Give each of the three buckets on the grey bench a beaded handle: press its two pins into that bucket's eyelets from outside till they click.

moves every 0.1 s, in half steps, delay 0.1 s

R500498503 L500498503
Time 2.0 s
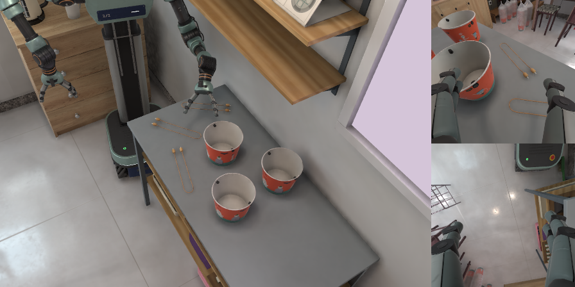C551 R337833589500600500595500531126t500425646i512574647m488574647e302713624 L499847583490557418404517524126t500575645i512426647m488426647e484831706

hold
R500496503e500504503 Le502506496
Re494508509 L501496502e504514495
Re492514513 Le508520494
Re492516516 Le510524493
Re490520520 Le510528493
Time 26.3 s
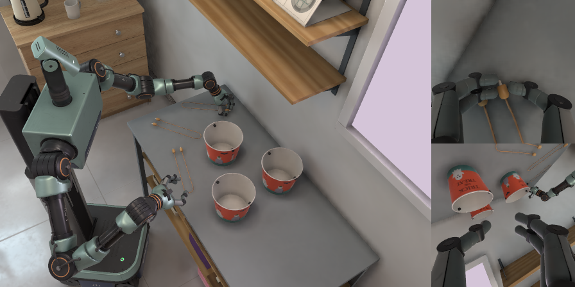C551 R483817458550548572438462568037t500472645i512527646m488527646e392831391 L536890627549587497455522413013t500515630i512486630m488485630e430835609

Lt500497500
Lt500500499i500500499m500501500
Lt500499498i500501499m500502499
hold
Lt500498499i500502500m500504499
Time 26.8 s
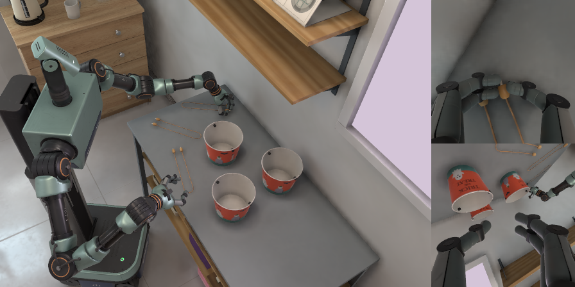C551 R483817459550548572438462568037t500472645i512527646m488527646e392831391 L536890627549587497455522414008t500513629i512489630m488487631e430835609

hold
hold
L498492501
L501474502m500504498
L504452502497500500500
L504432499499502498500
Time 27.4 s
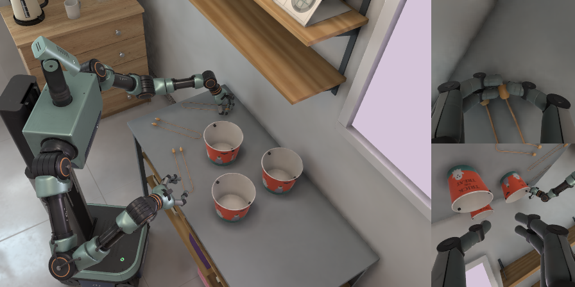C551 R483817459550548572438462568037t500472645i512527646m488527646e392831391 L536888628548587497455522413007t500513629i512491630m488487631e431834610

L507406492500506497500
L510382483502512496500
L510372470508524494500
L510372457514534489500
L508384441521548484500
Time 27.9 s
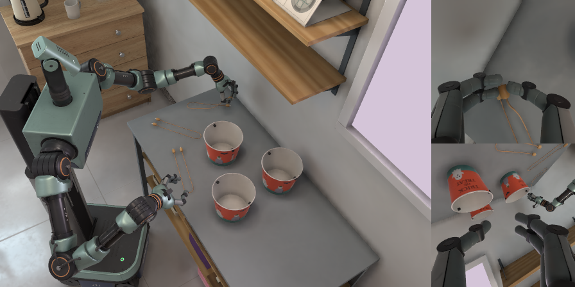C551 R483817459550548572438462568037t500472645i512527646m488527646e392831391 L539861624551586494447526419007t500513629i512491630m488487631e433829613

L505394431527558479500
L503410428531562474500i500501500m500504498
L500420424534564472500t500497499m500505498
L497430427535562471500
L494436429537560469500
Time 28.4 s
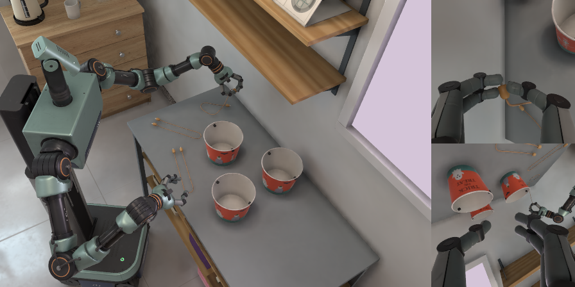C551 R483817459550548572438462568037t500472645i512527646m488527646e392831391 L541834605563577485424556466007t500513629i512492630m488487631e435828612

L490438427537560467500
L487440427539558465500
L484440429541556464500
L480440430541554461500
L478440431540552460500
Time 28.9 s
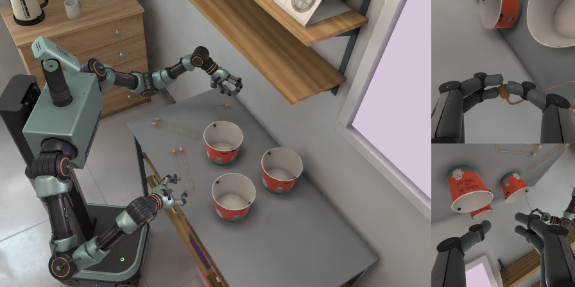C551 R483817459550548572438462568037t500472645i512527646m488527646e392831391 L539817585573562473445578531006t500513630i512492630m488487631e435831609

L475436431541550459500
L470432430542548456500
L465428431542546453500
L464424432543544450500
L461416435543542450500
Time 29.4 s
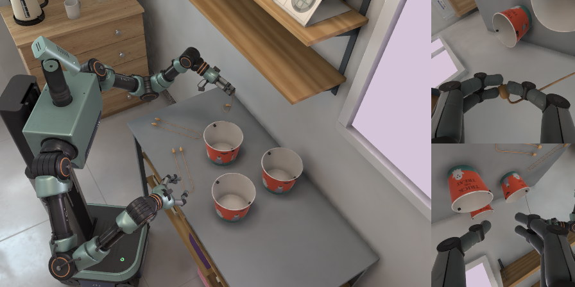C551 R483817459550548572438462568037t500472645i512527646m488527646e392831391 L532799565580544459501567574006t500513630i512492630m488487631e436833605

L457406437540540450500
L456396435539538448500
L455386431534536452500m500504498
L454380422526538458500
L451374412517540467500m500503499
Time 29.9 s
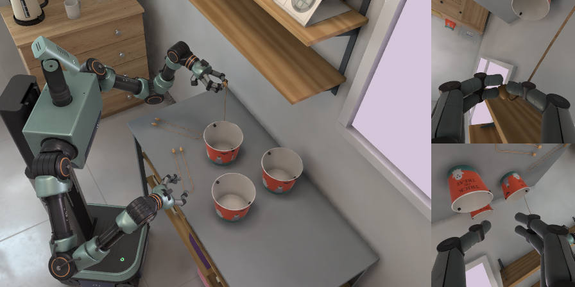C551 R483817459550548572438462569037t500472645i512527646m488527646e392831391 L521772547578524442553523581006t500513630i512492630m488487631e445829596

L450370405512542476500
L453372408506542485500
L451370409504540492500
L454392417502536496500
L458418421500536497500
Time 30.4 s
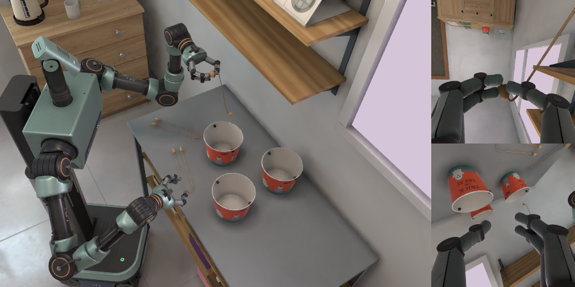C551 R483817459550548572438462569037t500472645i512527646m488527646e392831391 L508737521555517418583501556006t500513630i512492630m488487631e463805572

L468454424499534498500
L473486425500532500500
L478498424500534500500
L478498424500534500500
L477500427499532498500
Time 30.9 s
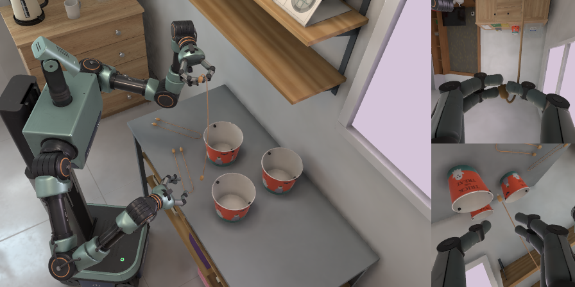C551 R483817459550548572438462568037t500472645i512527646m488527646e392831391 L498726498525518405597500526006t500513630i512492630m488487631e464792556

L477498430499532498500
L481498442498526501500
L485498461498518501500
L492498483500510500500
hold
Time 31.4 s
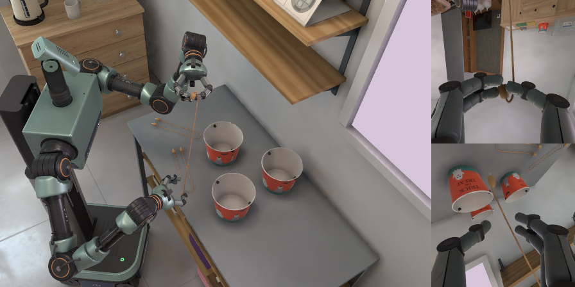C551 R483817458550548572438462568037t500472645i512527646m488527646e392831391 L493726480500517402600500500006t500513630i512492630m488487631e462789545

hold
hold
hold
hold
hold
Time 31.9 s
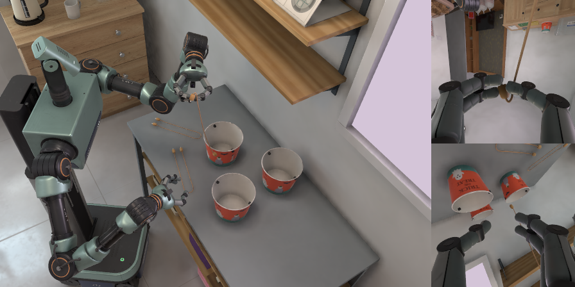C551 R483817458550548572438462568037t500472645i512527646m488527646e392831391 L493726480499518402600500499006t500513630i512492630m488487631e462788544

L496500505
hold
L496498505
hold
hold
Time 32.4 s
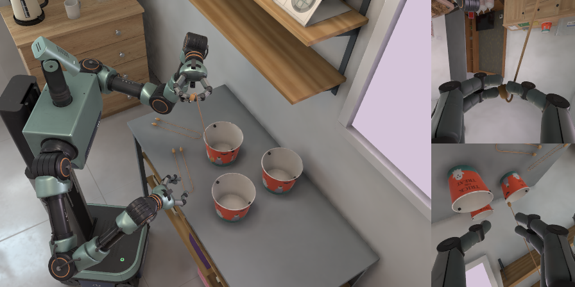C551 R483817458550548572438462568037t500472645i512527646m488527646e392831391 L493726480499518402600500499006t500513630i512492630m488487631e462788545

hold
hold
hold
hold
hold
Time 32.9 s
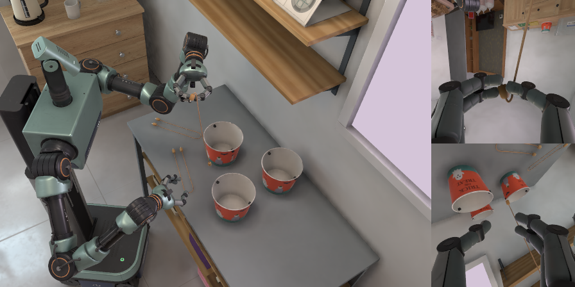C551 R483817458550548572438462568037t500472645i512527646m488527646e392831391 L493726480499518402600500499006t500513630i512492630m488487631e462788545

hold
hold
hold
hold
hold
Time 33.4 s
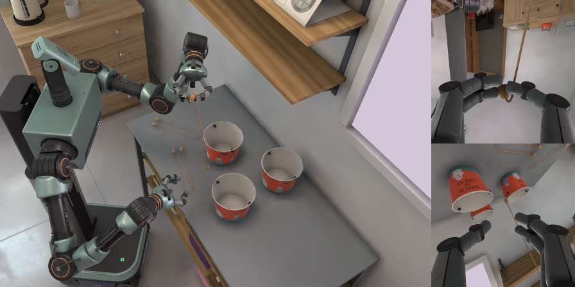C551 R483817458550548572438462568037t500472645i512527646m488527646e392831391 L493726480499518402600500499006t500513630i512492630m488487631e462788545

hold
hold
hold
hold
hold
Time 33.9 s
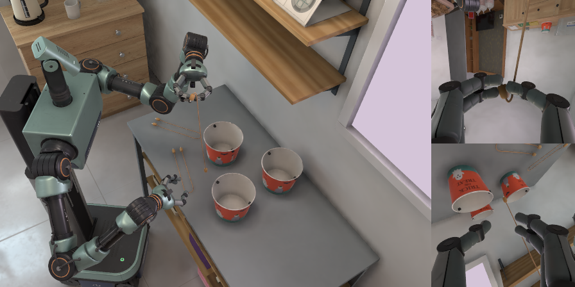C551 R483817458550548572438462568037t500472645i512527646m488527646e392831391 L493726480499518402600500499006t500513630i512492630m488487631e462788545

hold
hold
hold
hold
hold
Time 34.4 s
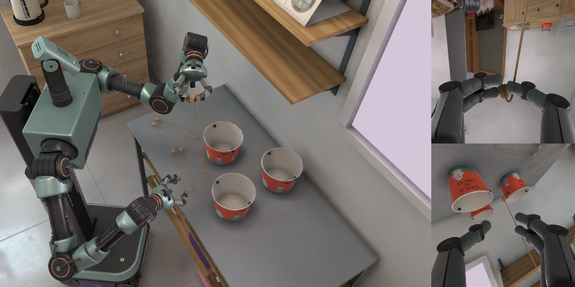C551 R483817458550548572438462568037t500472645i512527646m488527646e392831391 L493726480499518402600500499006t500513630i512492630m488487631e462788545

hold
hold
hold
hold
hold
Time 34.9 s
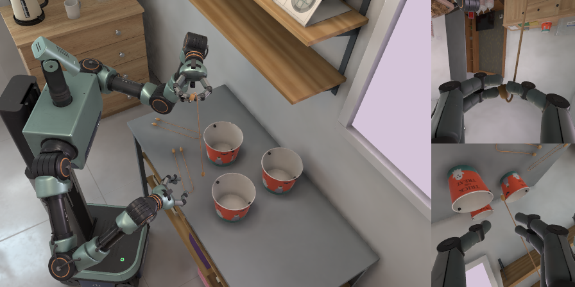C551 R483817458550548572438462568037t500472645i512527646m488527646e392831391 L493726480499518402600500499006t500513630i512492630m488487631e462788545

hold
hold
hold
hold
hold
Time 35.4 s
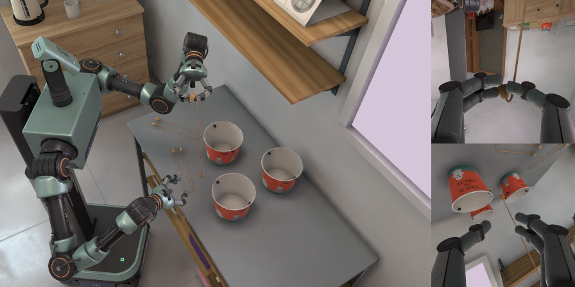C551 R483817458550548572438462568037t500472645i512527646m488527646e392831391 L493726480499518402600500499006t500513630i512492630m488487631e462788545

hold
hold
hold
hold
hold
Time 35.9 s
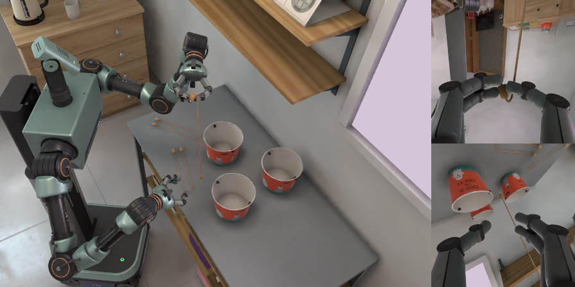C551 R483817458550548572438462568037t500472645i512527646m488527646e392831391 L493726480499518402600500499006t500513630i512492630m488487631e462788545

hold
hold
hold
hold
hold
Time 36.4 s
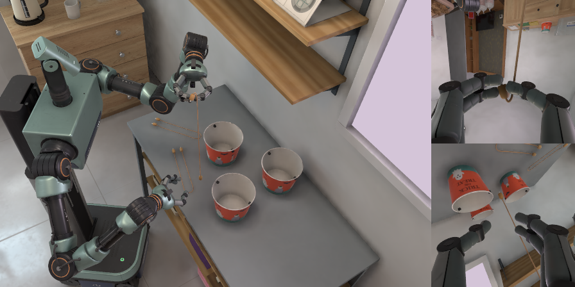C551 R483817458550548572438462568037t500472645i512527646m488527646e392831391 L493726480499518402600500499006t500513630i512492630m488487631e462788545

hold
hold
hold
hold
hold
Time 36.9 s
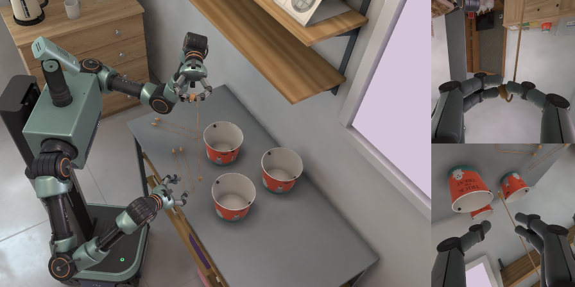C551 R483817458550548572438462568037t500472645i512527646m488527646e392831391 L493726480499518402600500499006t500513630i512492630m488487631e462788545

hold
hold
hold
hold
hold
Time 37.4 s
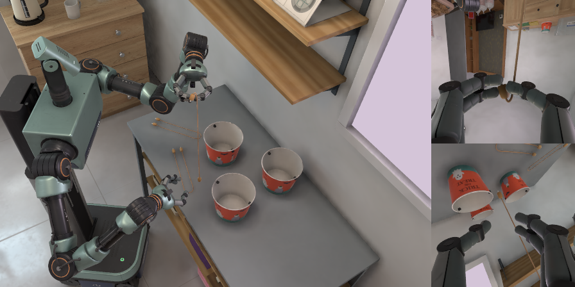C551 R483817458550548572438462568037t500472645i512527646m488527646e392831391 L493726480499518402600500499006t500513630i512492630m488487631e462788545

hold
hold
hold
hold
hold
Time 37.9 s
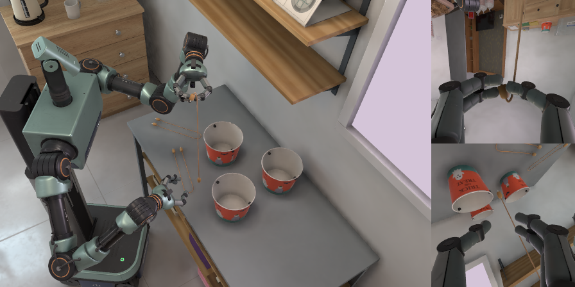C551 R483817458550548572438462568037t500472645i512527646m488527646e392831391 L493726480499518402600500499006t500513630i512492630m488487631e462788545

hold
hold
hold
hold
hold
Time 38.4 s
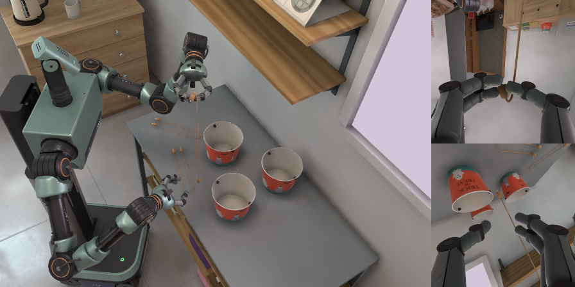C551 R483817458550548572438462568037t500472645i512527646m488527646e392831391 L493726480499518402600500499006t500513630i512492630m488487631e462788545

hold
hold
hold
hold
hold
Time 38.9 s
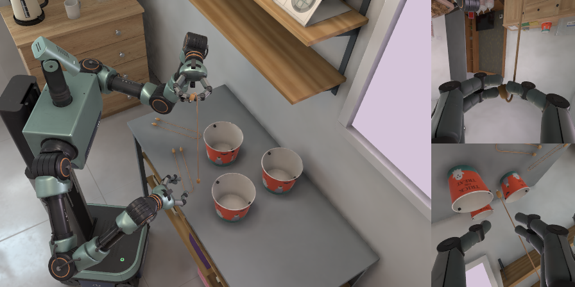C551 R483817458550548572438462568037t500472645i512527646m488527646e392831391 L493726480499518402600500499006t500513630i512492630m488487631e462788545

hold
hold
hold
hold
hold
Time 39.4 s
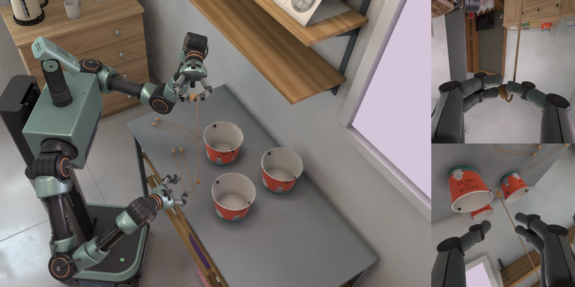C551 R483817458550548572438462568037t500472645i512527646m488527646e392831391 L493726480499518402600500499006t500513630i512492630m488487631e462788545

hold
hold
hold
hold
hold
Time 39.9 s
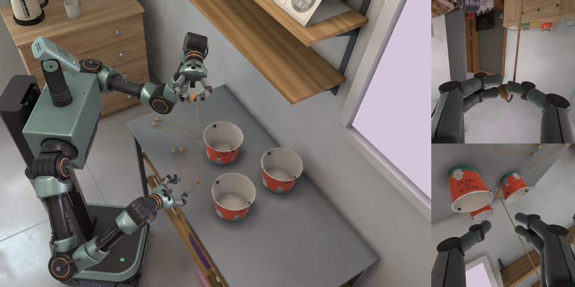C551 R483817458550548572438462568037t500472645i512527646m488527646e392831391 L493726480499518402600500499006t500513630i512492630m488487631e462788545

hold
hold
hold
hold
hold
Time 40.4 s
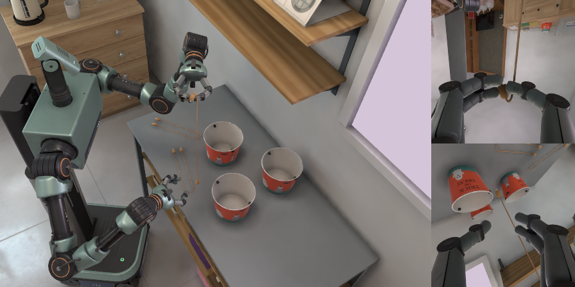C551 R483817458550548572438462568037t500472645i512527646m488527646e392831391 L493726480499518402600500499006t500513630i512492630m488487631e462788545

hold
hold
hold
hold
hold
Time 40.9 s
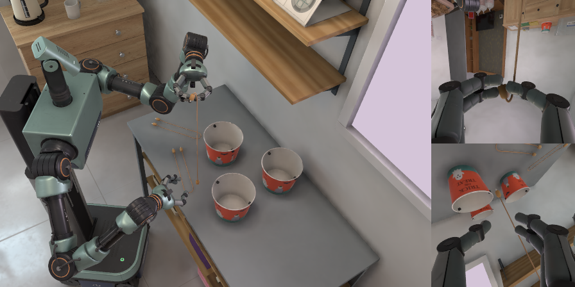C551 R483817458550548572438462568037t500472645i512527646m488527646e392831391 L493726480499518402600500499006t500513630i512492630m488487631e462788545

hold
hold
hold
hold
hold
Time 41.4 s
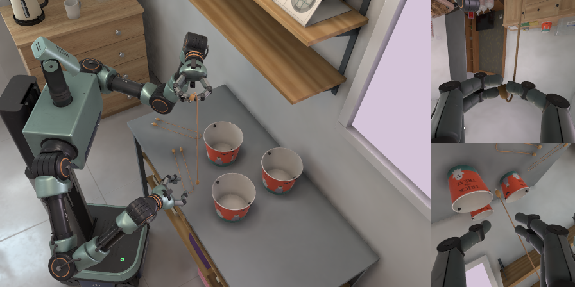C551 R483817458550548572438462568037t500472645i512527646m488527646e392831391 L493726480499518402600500499006t500513630i512492630m488487631e462788545

hold
hold
hold
hold
hold
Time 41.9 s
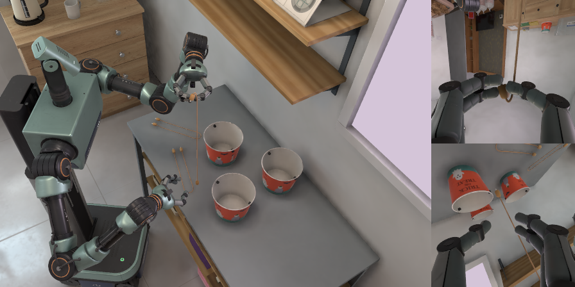C551 R483817458550548572438462568037t500472645i512527646m488527646e392831391 L493726480499518402600500499006t500513630i512492630m488487631e462788545

hold
hold
hold
R508512504493500500500
R520530510488500501500
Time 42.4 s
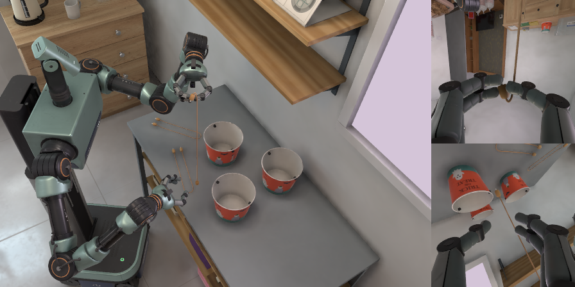C551 R483817458550548572438462568037t500472645i512527646m488527646e392831391 L493726480499518402600500499006t500513630i512492630m488487631e462788545

R533546520484502505500
R537554529479504508500
R533552543480502513500
R528548557483500518500
R520538560488500517500
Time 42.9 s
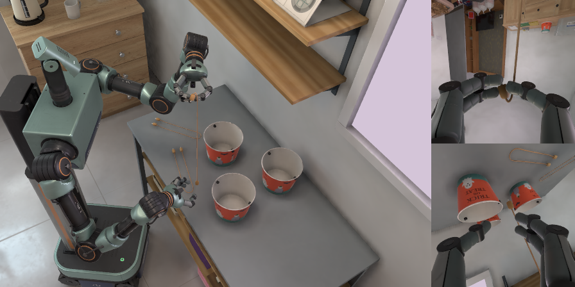C551 R491830464547561563441468574037t500472645i512527646m488527646e406848419 L493726480499518402600500499006t500513630i512492630m488487631e462788545

R513524553491500512500
R507514540493500508500
R504508525498498504500
R501502512
R500500503
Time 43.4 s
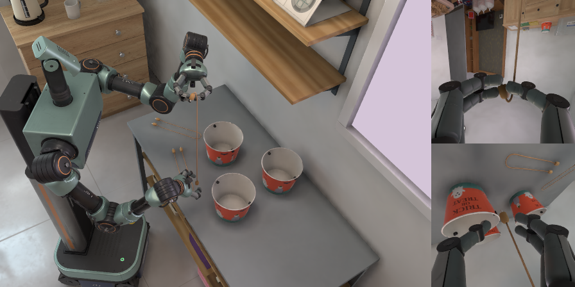C551 R495837476540570559443468576037t500472645i512527646m488527646e415851445 L493726481499517402600500499006t500513630i512492630m488487631e462788545

hold
hold
hold
hold
hold
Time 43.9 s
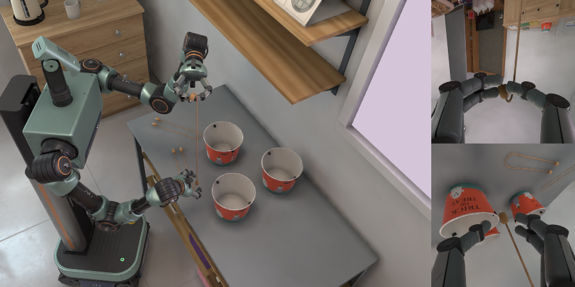C551 R496837477539570560443467576037t500472645i512527646m488527646e415851446 L493726480499518402600500499006t500513630i512492630m488487631e462788545

R498498501
R500500503
R502502506
R506504511497500500500
R507504512
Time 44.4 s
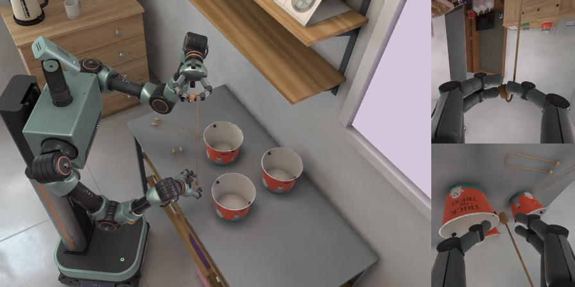C551 R496838477539570560443467576037t500472645i512527646m488527646e415851446 L493726480499518402600500499006t500513630i512492630m488487631e462788545

R504502512
R502502509
R501502504
hold
hold
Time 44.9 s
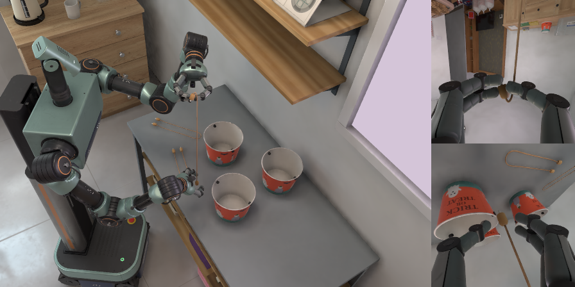C551 R498839479539571559443468576037t500472645i512527646m488527646e416851451 L493726480499517402600500499006t500513630i512492630m488487631e462788545

hold
hold
hold
Rt500505500i500495500m500495500
hold
